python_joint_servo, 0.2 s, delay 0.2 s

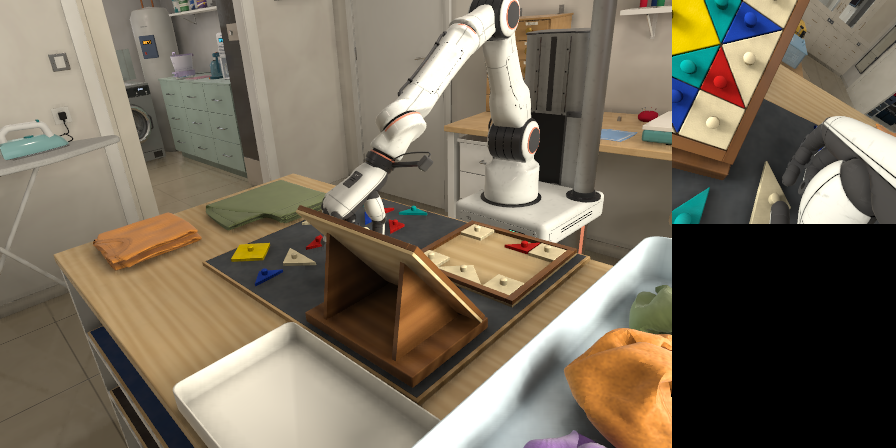R joints -8 16 105 -38 32 37, 699 56 34, 0 0 -100, 97 -25 0, 10, tips 25 44 155, 25 90 157, 9 61 105, -14 57 94, -30 56 85. Torso joints 372. Base. Camera 1250 775 510, -53 -75 -40, -79 61 -10
arm.servo_j([-0.135, 0.279, 1.825, -0.656, 0.561, 0.640])
arm.gripper.move(0.010)
arm.move_thumb(0.025, 0.044, 0.155)
arm.move_index(0.025, 0.090, 0.157)
arm.move_middle(0.009, 0.061, 0.105)
arm.move_ring(-0.014, 0.057, 0.094)
arm.move_little(-0.030, 0.056, 0.085)
torso.move(0.372)
base.move(0.000, 0.000, 0.000)

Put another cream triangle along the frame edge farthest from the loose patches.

arm.servo_j([-0.137, 0.287, 1.826, -0.660, 0.556, 0.649])
arm.gripper.move(0.004)
arm.move_thumb(0.025, 0.049, 0.155)
arm.move_index(0.026, 0.085, 0.157)
arm.move_middle(0.009, 0.062, 0.105)
arm.move_ring(-0.014, 0.058, 0.093)
arm.move_little(-0.030, 0.055, 0.084)
